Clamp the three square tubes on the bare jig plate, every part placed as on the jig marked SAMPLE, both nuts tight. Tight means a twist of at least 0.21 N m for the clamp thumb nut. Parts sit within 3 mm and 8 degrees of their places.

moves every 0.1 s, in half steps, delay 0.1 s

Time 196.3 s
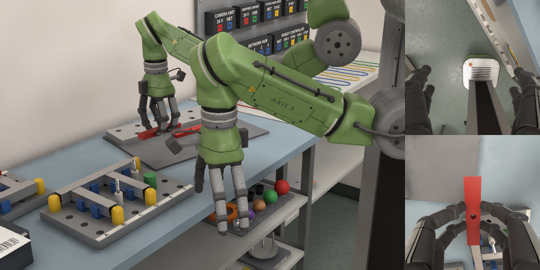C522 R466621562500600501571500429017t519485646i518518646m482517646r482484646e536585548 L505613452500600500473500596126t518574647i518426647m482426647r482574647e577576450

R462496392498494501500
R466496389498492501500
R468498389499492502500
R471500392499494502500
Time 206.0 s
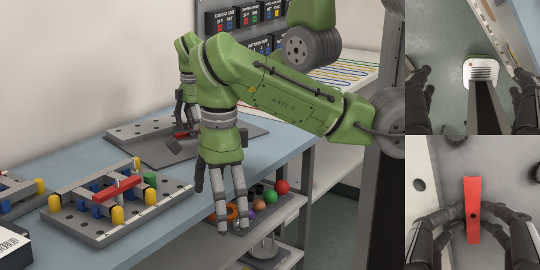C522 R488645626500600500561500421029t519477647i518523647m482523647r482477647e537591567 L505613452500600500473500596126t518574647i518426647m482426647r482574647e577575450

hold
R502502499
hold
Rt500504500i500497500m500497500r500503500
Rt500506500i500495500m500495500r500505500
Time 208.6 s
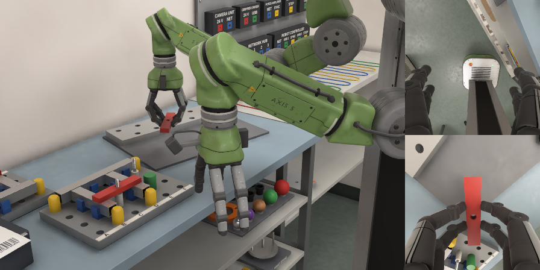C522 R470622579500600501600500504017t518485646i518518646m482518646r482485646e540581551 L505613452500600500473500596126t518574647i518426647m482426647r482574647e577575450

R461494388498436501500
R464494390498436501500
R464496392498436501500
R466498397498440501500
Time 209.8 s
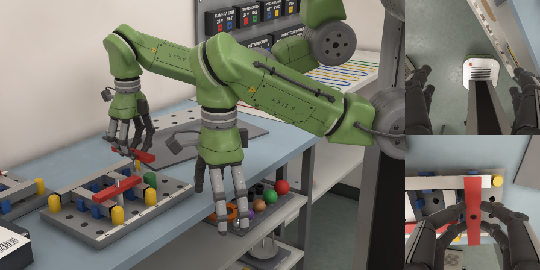C522 R455624536500600500562500578017t518485646i518518646m482518646r482485646e530579543 L505613452500600500473500596126t518574647i518426647m482426647r482574647e578575450

hold
R502502499t500531482m500456471
R502506501
R502508501
R502508501
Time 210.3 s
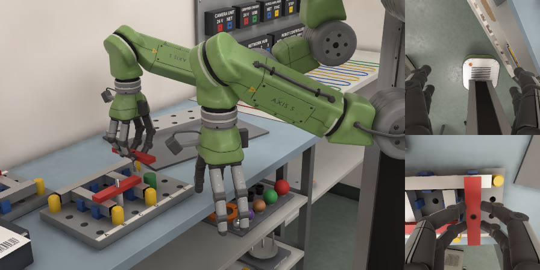C522 R455625536500600500563500578017t518485646i518518646m482518646r482485646e530579543 L505613452500600500473500596126t518574647i518426647m482426647r482574647e578575450

R502508499
R502506499
hold
hold
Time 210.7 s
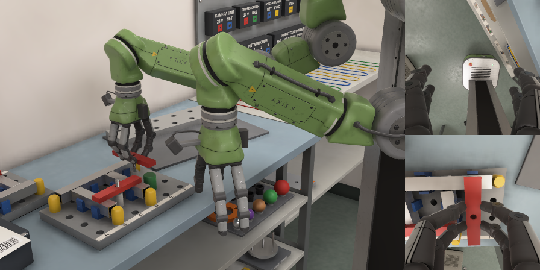C522 R455627536500600500563500578017t518485646i518518646m482518646r482485646e531580543 L505613452500600500473500596126t518574647i518426647m482426647r482574647e578575450

hold
R502508499
R502518499
R502520501
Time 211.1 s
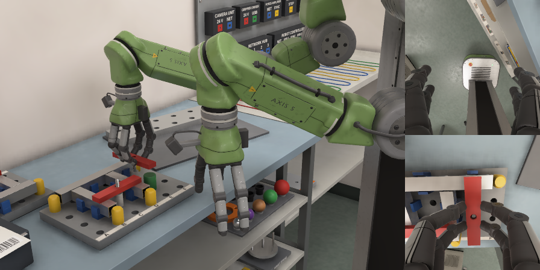C522 R455629536500600500563500578017t518485646i518518646m482518646r482485646e531581543 L505613452500600500473500596126t518574647i518426647m482426647r482574647e578575450

R502518501
R502516499
R504514499
R502508499
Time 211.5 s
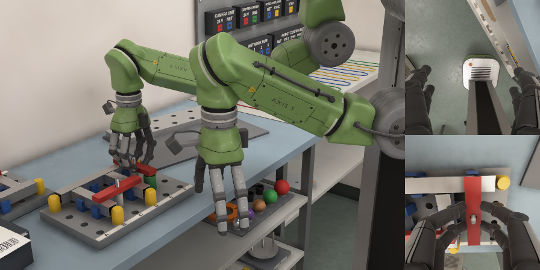C522 R455633536500600500563500578017t518485646i518518646m482518646r482485646e531583543 L505613452500600500473500596126t518574647i518426647m482426647r482574647e578575450

hold
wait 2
Rt500516493i500475490m500475489r500523489
Rt500499500i500499500m500499500r500501500
Ri500501500m500501500r500499500
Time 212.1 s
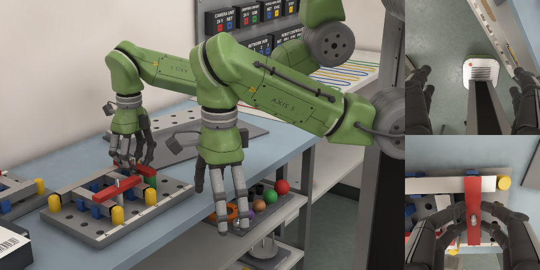C522 R455633536499600500563500578019t519484646i518519646m482519646r482484646e531583543 L505613452500600500473500596126t518574647i518426647m482426647r482574647e578575450

Rt500499500i500501500m500501500r500499500
Rt500499500i500501500m500501500r500499500
Rt500498500i500502500m500502500r500498500
Rt500490500i500509500m500508500r500490500
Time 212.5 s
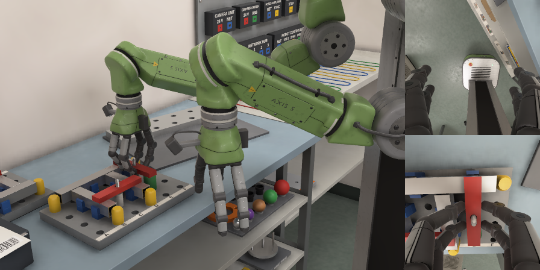C522 R455633536500600500563500578023t519482646i518521646m482521647r482482646e531583543 L505613452500600500473500596126t518574647i518426647m482426647r482574647e578575450

Rt500489500i500510500m500509500r500489500
Rt500492500i500507500m500506500r500492500
Ri500501500
Ri500499500
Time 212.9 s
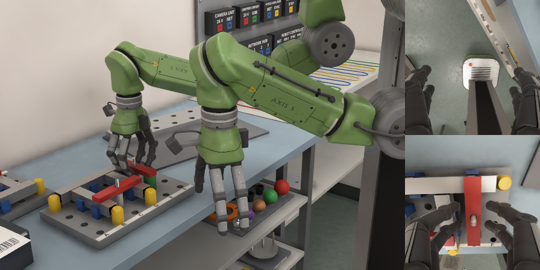C522 R455633536500600500563500578041t519472646i518529646m482529647r482472646e531583543 L505613452500600500473500596126t518574647i518426647m482426647r482574647e578575450

hold
R502492499
R502478499
R504464505
R506452515500504500500
R511456532499512498500
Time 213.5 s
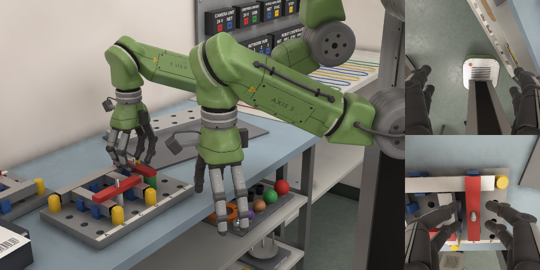C522 R455628537499600500563501578041t519472646i518529646m482529647r482472646e531580544 L505613452500600500473500596126t518574647i518426647m482426647r482574647e578575450

R515466556499520498500
R521478579499528498500
R528486596499536498500
R535494605499540498500
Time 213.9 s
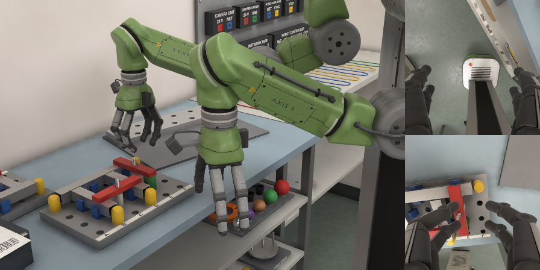C522 R459621550500600499575501566041t519472646i518529646m482529647r482472646e534578547 L505613452500600500473500596126t518574647i518426647m482426647r482574647e578575450

R541496605499540498500
R547498603499542498500
R554500601499544498500
R564502597499544498500
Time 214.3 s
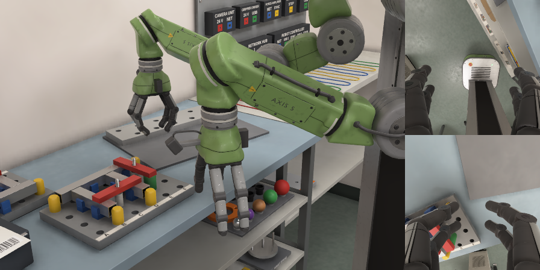C522 R468621573500600497592501540041t519472646i518529646m482529647r482472646e539578551 L505613452500600500473500596126t518574647i518426647m482426647r482574647e578575450

R570504591499544498500
R579506584499544498500
R585510578498544499500
R592514570498542499500
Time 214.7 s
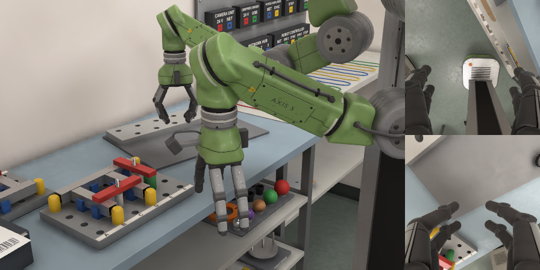C522 R483622592499600495600501508041t519472646i518529646m482529647r482472646e546579552 L505613452500600500473500596126t518574647i518426647m482426647r482574647e577575450

R594520566499542498500
R594526557499540498500
R589534553499536498500
R577544541499530498500
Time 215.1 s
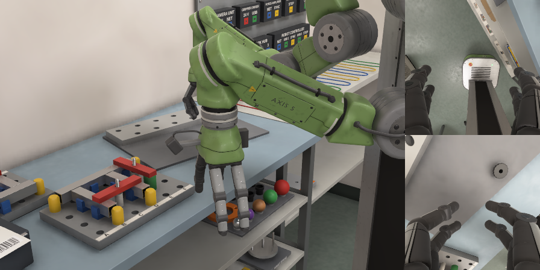C522 R503626605497600493597501478041t519472646i518529646m482529647r482472646e552582550 L505613452500600500473500596126t518574647i518426647m482426647r482574647e577575450

R560550531499524498500
R539552521499516498500
R521546509
R509532502502502499500
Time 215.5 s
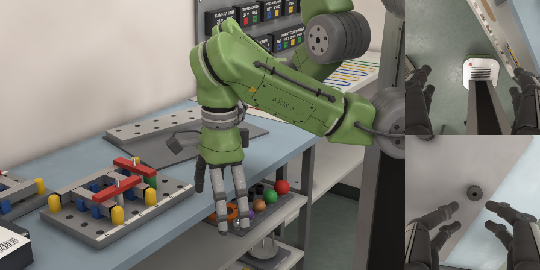C522 R514637611497600492593500463041t519472646i518529646m482529647r482472646e553587549 L505613452500600500473500596126t518574647i518426647m482426647r482574647e578575450

hold
R502502499
hold
hold
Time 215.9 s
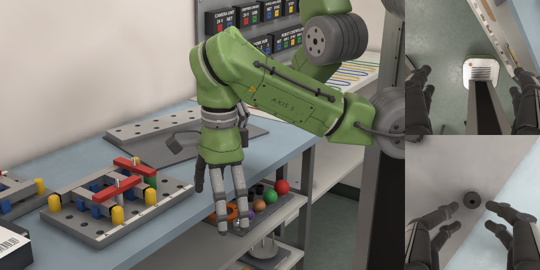C522 R515640611497600493593500462041t519472646i518529646m482529647r482472646e553588549 L505613452500600500473500596126t518574647i518426647m482426647r482574647e577575450

R500506500502500499500
R500514500
R502518499
R502518499
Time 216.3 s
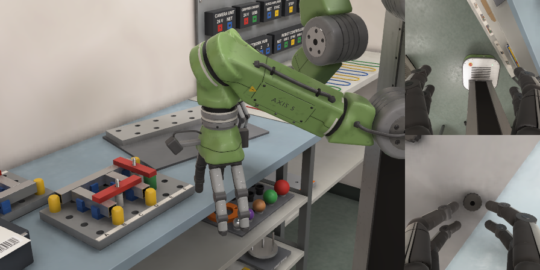C522 R515643612497600494593500462041t519472646i518529646m482529647r482472646e553589548 L505613452500600500473500596126t518574647i518426647m482426647r482574647e577575450

R502514499
R502510499
hold
hold
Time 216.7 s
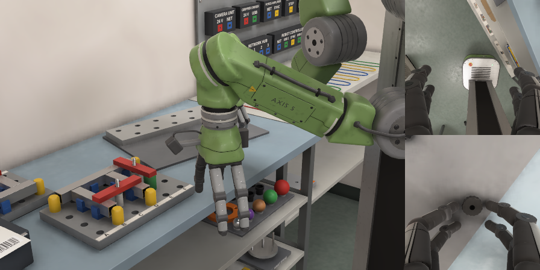C522 R515645612497600494593500462041t519472646i518529646m482529647r482472646e553590548 L505613452500600500473500596126t518574647i518426647m482426647r482574647e577575450

hold
Rt500505500i500495500m500495500r500504500
hold
Rm500495500r500504500
Rt500504500i500495500m500495500r500504500
Rt500504500i500496500m500495500r500504500
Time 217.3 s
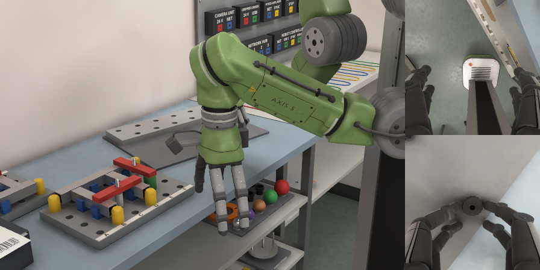C522 R515645612497600494593500462032t519477646i518524646m482524647r482476646e553590548 L505613452500600500473500596126t518574647i518426647m482426647r482574647e577575450

Rt500504500i500496500r500504500
Rt500506498i500491497m500491497r500508498
Rt500518492i500473488m500475488r500525489
Rt500528486i500459478m500463479r500536480
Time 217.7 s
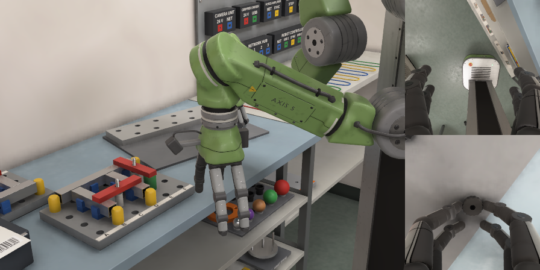C522 R515645612497600494593500462027t519479646i518522646m482516645r482483645e553590548 L505613452500600500473500596126t518574647i518426647m482426647r482574647e577575450

Rt500525488i500463481m500473485r500527485
R501492498t500524490i500465484m500483492r500517492
R499478498t500521492i500469487m500488495r500514494
R495464495t500519493i500472489m500490496r500511496
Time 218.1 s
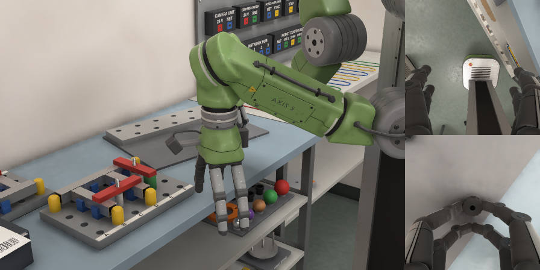C522 R515644612497600494593500462025t519480646i518521646m482504640r482494641e553589548 L505613452500600500473500596126t518574647i518426647m482426647r482574647e577575450

R487454491499496498500t500516494i500475490m500493497r500508496
R471448483499492498500t500513496i500480493m500498499r500503499
R453446473500488500500t500509497i500485495m500502501r500499500
R436450461500486500500t500507498i500488497m500504502r500496502
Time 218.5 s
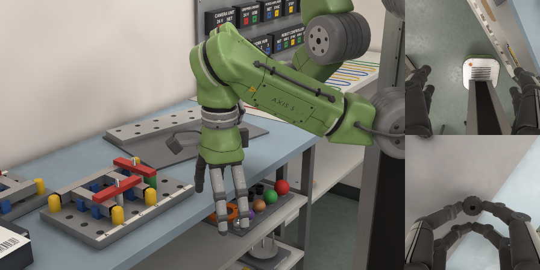C522 R510634609498600494594500466026t519480646i518521646m482506641r482493642e552585550 L505613452500600500473500596126t518574647i518426647m482426647r482574647e577575450

R421456453498482501500t500506498i500491498m500506503r500494502
R413462447498478501500t500505498i500492498m500506502r500494502
R407470440498476501500t500504499i500493498m500506502r500494502
R407476434499474502500
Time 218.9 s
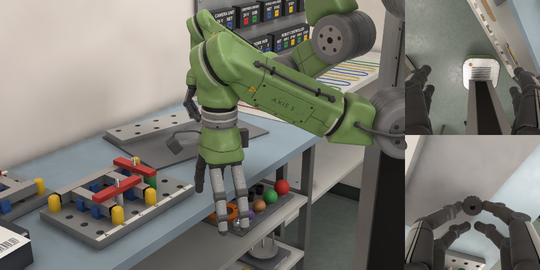C522 R492625599500600494598499480027t519479647i518522647m482511644r482487644e547581553 L505613452500600500473500596126t518574647i518426647m482426647r482574647e577575450

R410480429501474502500t500508497i500488496m500498499r500502499
R415484422499474502500t500511496i500485495m500493497r500508497
R419488414498472501500t500512496i500484495m500492497
R428490410498472501500t500512496i500482494m500493497r500507497e462480492 Le500502500
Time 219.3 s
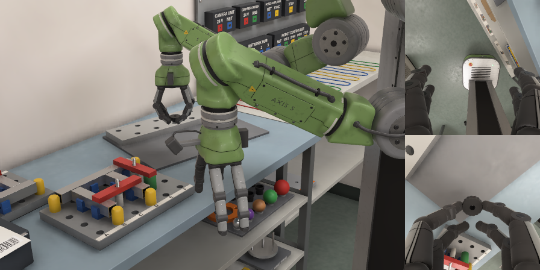C522 R473622583501600494600499499026t519479646i518522647m482510643r482490643e537579554 L505613452500600500473500596126t518574647i518426647m482426647r482574647e578575450

R435492404499472502500i500483494m500497499r500503499e465484487
R443494397499472502500t500510497i500485495m500500501r500499500e468496482
R454498390499472502500t500508497i500488496m500503501r500497501e471502477
R465498387499474502500t500507498i500489497m500504502r500496502
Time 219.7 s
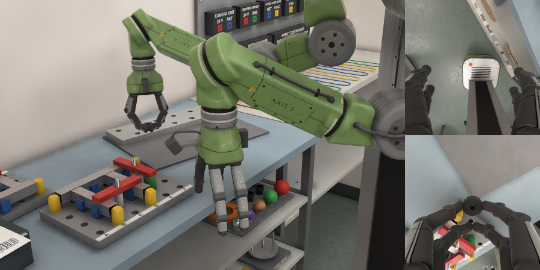C522 R459620562503600494598499520026t519479646i518521647m482507642r482492642e530577550 L505613452500600500473500596126t518574647i518426647m482426647r482574647e577576450

R473498385499474502500t500506498i500491497m500505501r500496502
R481498383499474502500t500507498i500490497m500503501
R489498383498474501500
R494500386498474501500t500508497i500488496m500498499r500501499
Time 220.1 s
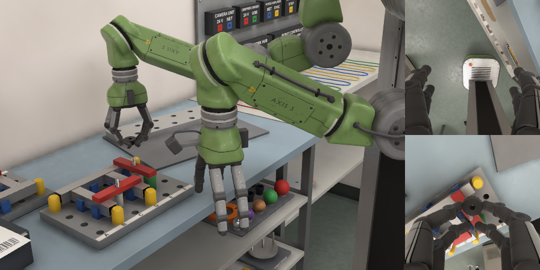C522 R453620537503600495592499539027t519479647i518522647m482511644r482488644e525576543 L505613452500600500473500596126t518574647i518426647m482426647r482574647e577576450

R497500391498476501500t500509497i500487496m500497499r500503499
R500500401498480501500
R503502412498482501500t500510497i500485495m500497499r500503499
R504508431498486501500
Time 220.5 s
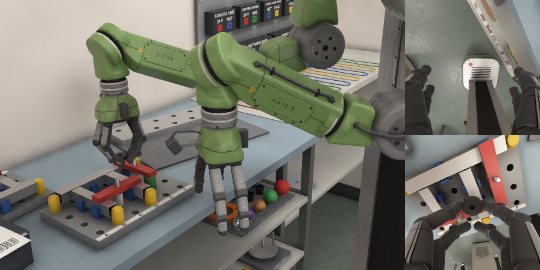C522 R452621515505600496584499554026t519479646i518522647m482509643r482490643e521576536 L505613452500600500473500596126t518574647i518426647m482426647r482574647e578576450

R503514451499490502500t500509497i500487496m500500501r500499500
R501512473499494502500t500508498i500489497m500502501r500498501
R501506489t500506498i500490497m500504501r500496501
Ri500491497m500504501r500496501
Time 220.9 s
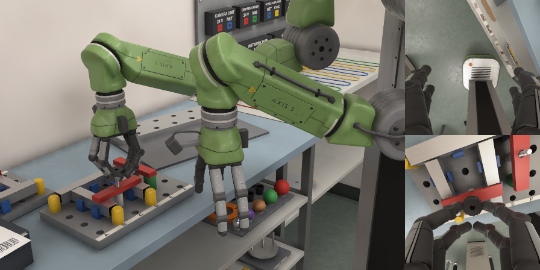C522 R452623505504600496580499559026t519479647i518522647m482509643r482490643e520577533 L505613452500600500473500596126t518574647i518426647m482426647r482574647e578576450

R503500503498500501500t500505498i500492498m500504501r500496501
R502498501t500506498i500491497m500501500r500499500
Rt500509497i500487496m500496499r500504499
R502498501497500497500t500514495i500481493m500490496r500510496
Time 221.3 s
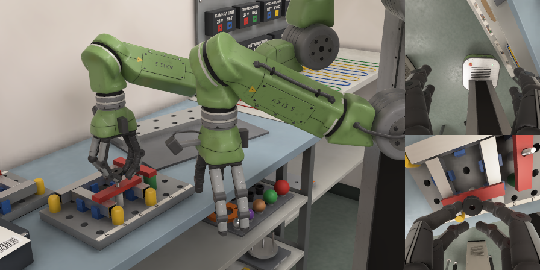C522 R452623505504600495580500559027t519479647i518522647m482512644r482487644e521578533 L505613452500600500473500596126t518574647i518426647m482426647r482574647e578576450

R501500504489500491500t500515495i500480493m500490496r500510496
R501502504487500491500t500514495
R501502504t500511497i501484495m500499500r500501500
R502504501t500508498i501487497m500503502r500497502
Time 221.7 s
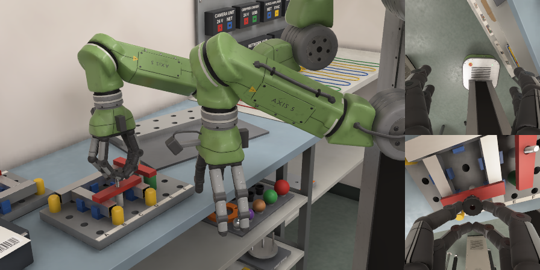C522 R452624506509599488580500559026t519480646i518521646m482506642r482493642e519577535 L505613452500600500473500596126t518574647i518426647m482426647r482574647e578576450

R502506501500500500500t500507498i501490497m500505502r500495502
R502506499t500506499i501492498m500506503r500494503
R502506499t500505499i501493498m500506502r500494502
Rt500504499i501494499m500506502r500494502
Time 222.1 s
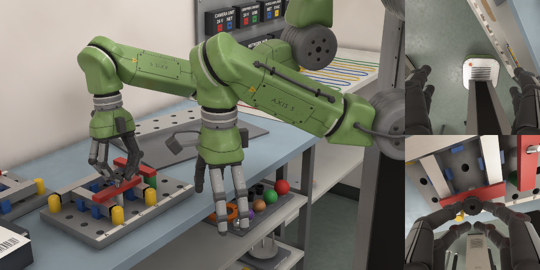C522 R452625506509599488580499559027t519479647i518522647m482511644r482488644e519578535 L505613452500600500473500596126t518574647i518426647m482426647r482574647e578576450

Ri501495499
Rt500504499i501496499m500504501r500496501
Rt500503499i501496499
Ri501496499
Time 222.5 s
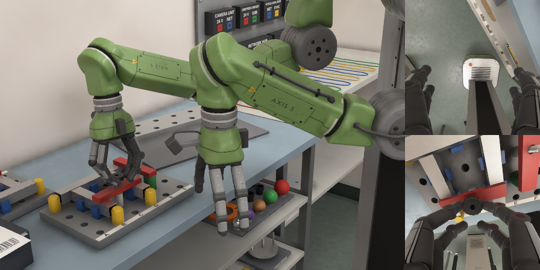C522 R452626506509599488580500559028t519479647i518522647m482516646r482483646e519578535 L505613452500600500473500596126t518574647i518426647m482426647r482574647e578576450

R502504499i501496499
R502514499i501495499
R502514501t500504499i501493498m500499500r500501500
R502508501t500505498i501492497m500498499r500502499
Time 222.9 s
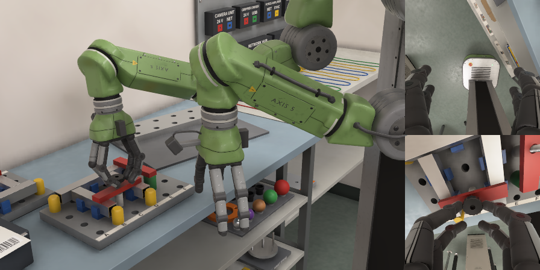C522 R452627506509599488580499560028t519479647i518522647m482517646r482482646e519579535 L505613452500600500473500596126t518574647i518426647m482426647r482574647e578576450

Ri501492497m500497499r500503499
Ri501493498m500498499
Rt500507498i501489497m500495499r500505499
Rt500504499i500495499m500498500r500502500
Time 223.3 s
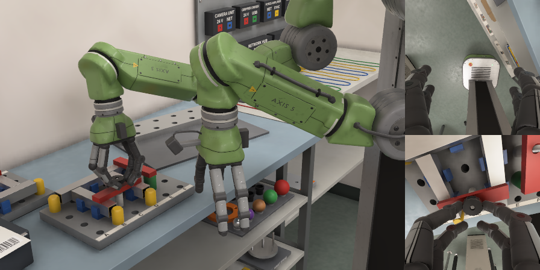C522 R452628506509599488580500560027t519479647i518522647m482514645r482485645e519580535 L505613452500600500473500596126t518574647i518426647m482426647r482574647e578576450

Rt500499500i500500501m500501500r500499500
Ri500501500m500504501r500496501
Rt500498500i500502500m500505501r500495501
Rt500498500i500502499m500505500r500495500
Rt500497500i500503500m500504500r500496500
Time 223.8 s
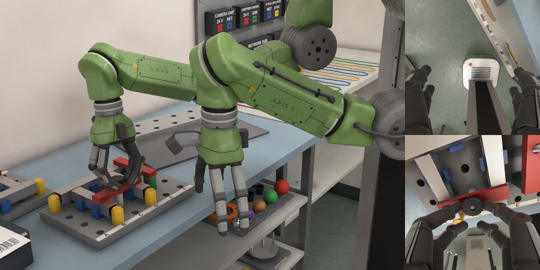C522 R452628506509599488580500560031t519477647i518524647m482516646r482483646e519580535 L505613452500600500473500596126t518574647i518426647m482426647r482574647e578576450

Rt500496500i500504500m500508500r500493500
Ri500502500m500508501r500493501
hold
Rm500504501
